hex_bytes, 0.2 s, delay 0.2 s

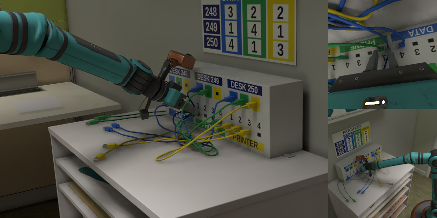R 66 368 1481, 72 58 38, -46 0 89, 25. Camera 436, -1 24 97, 100 6 0

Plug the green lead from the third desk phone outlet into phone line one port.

7CA807688805807804C4A
